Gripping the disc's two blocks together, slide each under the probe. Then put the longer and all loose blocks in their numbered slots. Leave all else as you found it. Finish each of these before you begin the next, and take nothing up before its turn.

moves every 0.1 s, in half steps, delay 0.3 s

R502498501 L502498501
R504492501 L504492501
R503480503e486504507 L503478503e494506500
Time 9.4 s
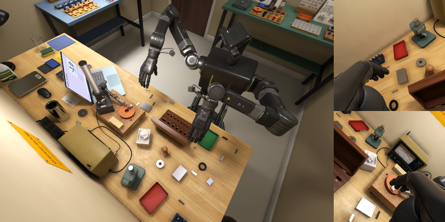C557 R481671420500600500454500411096t515488623i521606624m504606625r487607622l472604602e508625518 L539671339500600500546500589096t515512623i521394624m504394625r487393622l472396602e624638333

R503464503499500502500e475496510 L503462503498500501500e491502504
R503450503498500501500e468484510 L503448503e490494508
R503440503e472472505 L503442503e491482512
R504442501e477468502 L504444501e493478513
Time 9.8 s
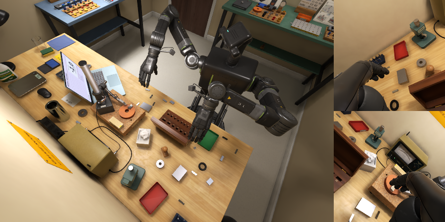C557 R481669420500600500454500411096t515488623i521606624m504606625r487607622l472604602e507625518 L539668339500600500546500589096t515512623i521394624m504394625r487393622l472396602e624638333

R502448499e479466501 L502450499e494474513
R502454499e481464501 L502454499e496472514
R502452499e481462501 L502452501e496470514
R502450499e484462500 L502450501e494470513
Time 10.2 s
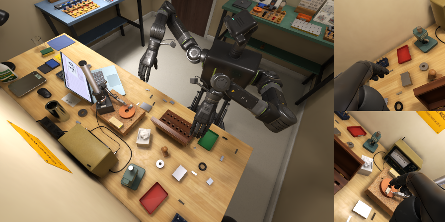C557 R481659421500600499454499411096t515488623i521606624m504606625r487607622l472604602e502621520 L539659340500600499546501589096t515512623i521394624m504394625r487393622l472396602e622635335

R502450499e484464498 L502454499e494472513
R502454499e484466498 L502456499e495474511
R501454498e484464498 L501456496e493474513
R501452496e485464496 L501454496502500501500e491476512
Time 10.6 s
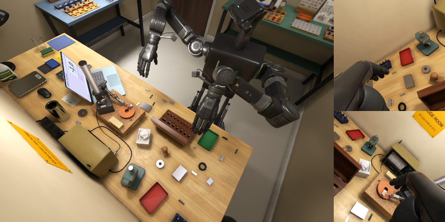C557 R481650421500600499454499411096t515488623i521606624m504606625r487607622l472604602e498614520 L539649340500600499546501589096t515512623i521394624m504394625r487393622l472396602e621630338

R501458496502500501500e485466496 L501462498e489484511
R501470496e486472496 L501472498e489492510
Re488486499 Le486506507
R502494499
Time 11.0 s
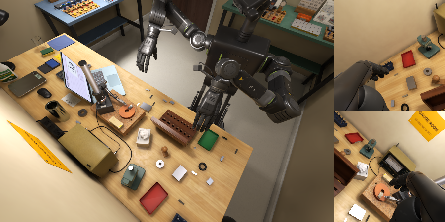C557 R481640420500600499454499411096t515488623i521606624m504606625r487607622l472604602e495607520 L539639339500600500546500589096t515512623i521394624m504394625r487393622l472396602e620624340

hold
hold
hold
hold
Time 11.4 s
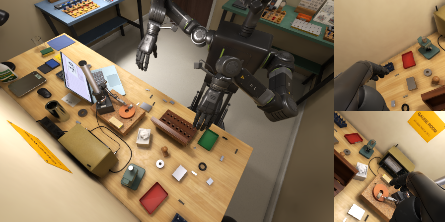C557 R481638420500600500454500411096t515488623i521606624m504606625r487607622l472604602e493603519 L539637339500600500546500589096t515512623i521394624m504394625r487393622l472396602e619625342

B498499497
B491496484
B480493466
B472491453
R505494513498500500500 L505492515498500500500 B471490451
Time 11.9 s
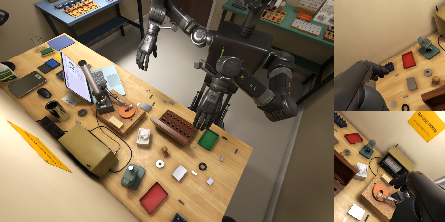C557 R481637420500600500454500411096t515488623i521606624m504606625r487607622l472604602e493603519 L539637339500600500546500589096t515512623i521394624m504394625r487393622l472396602e619625342

B477492461
B488495479
hold
hold
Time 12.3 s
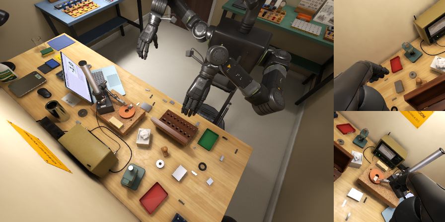C557 R480637446500600500444500417096t515488623i521606624m504606625r487607622l472604602e505603543 L528637359500600500556500583096t515512623i521394624m504394625r487393622l472396602e608625351

hold
hold
hold
hold
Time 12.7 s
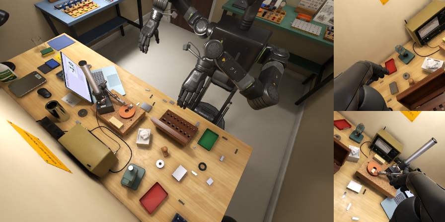C557 R481637454500600500441500420096t515488623i521606624m504606625r487607622l472604602e507603548 L526637365500600500559500581096t515512623i521394624m504394625r487393622l472396602e605625354

hold
hold
hold
hold
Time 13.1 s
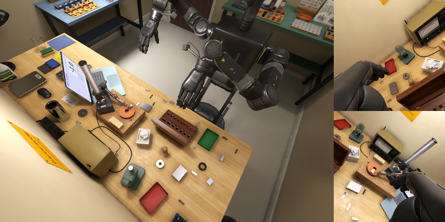C557 R480637454500600500441500420096t515488623i521606624m504606625r487607622l472604602e508603549 L525637365500600500559500581096t515512623i521394624m504394625r487393622l472396602e604625354

hold
E513505
E540516
E576529
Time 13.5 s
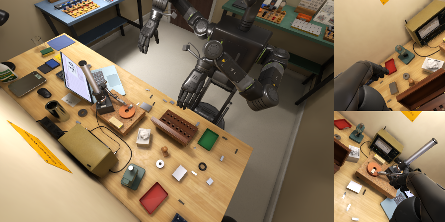C557 R480637453500600500441500419096t515488623i521606624m504606625r487607622l472604602e508603549 L525637364500600500559500581096t515512623i521394624m504394625r487393622l472396602e605625354

E607542
E627549
E631551
E618546
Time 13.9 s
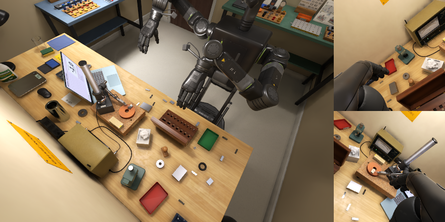C557 R480637453500600500441500420096t515488623i521606624m504606625r487607622l472604602e508603549 L525637364500600500559500581096t515512623i521394624m504394625r487393622l472396602e604625354

E590535
hold
hold
hold
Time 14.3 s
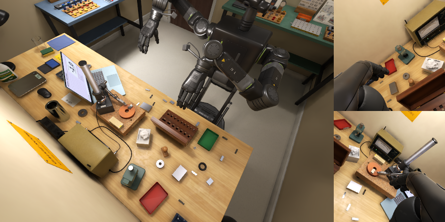C557 R480637453500600500441500419096t515488623i521606624m504606625r487607622l472604602e508603549 L525637364500600500559500581096t515512623i521394624m504394625r487393622l472396602e604625354

hold
hold
hold
hold
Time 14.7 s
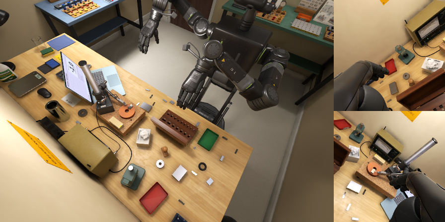C557 R480637453500600500441500419096t515488623i521606624m504606625r487607622l472604602e508603549 L525637364500600500559500581096t515512623i521394624m504394625r487393622l472396602e604625354

hold
Ri499500500m500490500r500497501
Ri497500500m500466493r500476499l501488505
Ri495500500m501446471r501442481l505457504
Ri495500500m502453457r502442455l507438480
Rm501476463r503466451l505453456
Rm501493482l502481459
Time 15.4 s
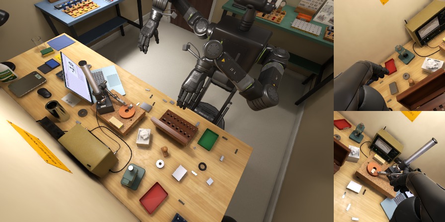C557 R480637453500600500441500419095t515488623i520606624m504591624r487598623l472601604e508603549 L525637364500600500559500581096t515512623i521394624m504394625r487393622l472396602e604625354

Rm501498493l500499478
Rm500500495r500500494l501500494
Rm500500496l501501497
Rr500500498
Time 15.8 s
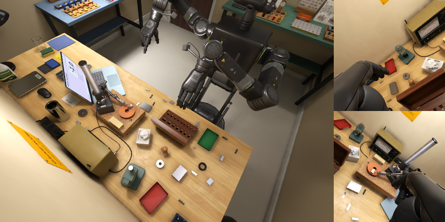C557 R480637453500600500441500420072t515488623i515605624m506544581r490540574l479538573e508603549 L525637364500600500559500581096t515512623i521394624m504394625r487393622l472396602e604625354

Rr500500499 Li499500500m500510500r500504501
Li497500500m500534493r500524499l501512505
Li495500500m501554471r501557481l504543504
Lm502547457r502558455l507562480
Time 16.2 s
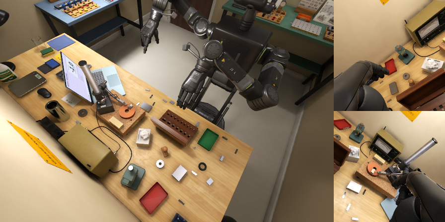C557 R480637453500600500441500420072t515488623i515605624m506543574r490540566l479539560e508603549 L525637364500600500559500581096t515512623i521394624m504394625r487393622l472396602e604625354

Li497500500m502524463r503535451l505547456
Lr501509470l502519458
Lm500502493l500501480
Lm500500495r500500495l501499493
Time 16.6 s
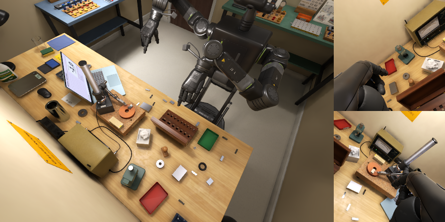C557 R480637453500600500441500419072t515488623i515605624m506543574r490540566l479539560e508603549 L525637364500600500559500581074t515512623i517396624m505450596r489451600l476443603e604625354

Lr500500498l500499497
Lr500500498l501500498
Lr500500498
hold
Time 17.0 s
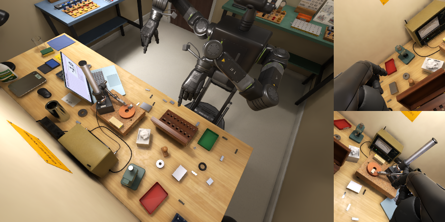C557 R480637453500600500441500419072t515488623i515605624m506543574r490540566l479539560e508603549 L525637364500600500559500581072t515512623i515395624m506457576r490460569l478461562e604625354

R502502496497502500500t500505502i500489502 Lr500499499
R499508491494506499500t500511502i500483502
R494520485489514498500t500511501i500485501
R490534475482524498500t500512500i500489500
R487544468476530498500t500509500i500489500
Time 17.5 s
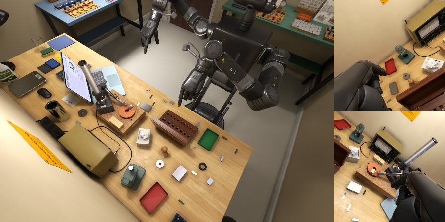C557 R480638453500600499440500420069t515489623i515602625m506543574r490540566l479539560e508603549 L525637364500600500559500581072t515512623i515395624m506456574r490460566l479461560e604625354

R484550465473532497500t500511500i500489500
R484550465472532496500t500511500i500489500
R484550465472532496500t500510500i500495500
R486550463472534496500t500509500i500494500
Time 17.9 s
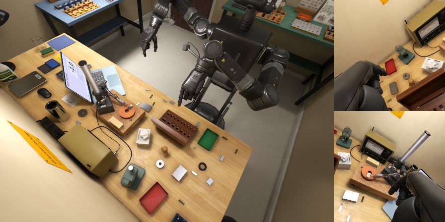C557 R478645448501599486428491431042t515505625i515581626m506543574r490540566l479539560e508604549 L525637364500600500559500581072t515512623i515395624m506456574r490460566l479461560e604625354

R486550463472534496500t500509500i500495500
R486550463472534496500t500501499i500495499l500500499
R486550463473532497500t500505499i501491498m500500498r500500498l500500498
R486550463473534497500i500499500m500501500r500500501l500499500
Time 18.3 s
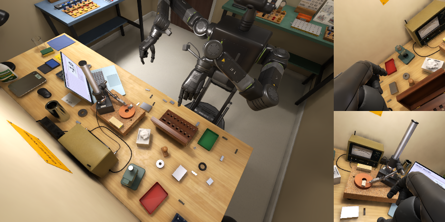C557 R474655440499595468415483451024t515518625i515572626m506543574r490540566l479539560e504608547 L525637364500600500559500581072t515512623i515395624m506456574r490460566l479461560e604625354

R486548463470534497500i500498500r500500501l500500501
R485548462470534497500t500500501i499504501m500500501l500500501
R485550462472534496500t500500501
R485550462473534497500
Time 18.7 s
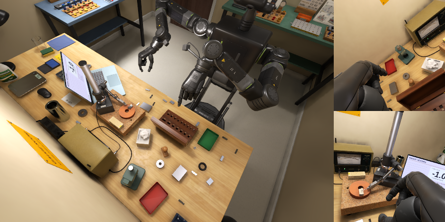C557 R471664434494589454407479471016t515523624i516566625m506543573r490540565l479539559e496619541 L525637364500600500559500581072t515512623i515395624m506456574r490460566l479461560e604625354

R486550463473534497500t500501500
R486550461473532497500
R486550461472532496500
R485550462472534496500
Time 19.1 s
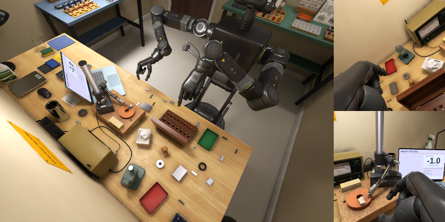C557 R467675425483578439402478501017t515524625i515569626m506544574r490540566l479539560e488633532 L525637364500600500559500581072t515512623i515395624m506456574r490460566l479461560e604625354

R485550462472534496500
R485548459473534497500
R485546459473532497500e512578435
R482546459473532497500e516572434
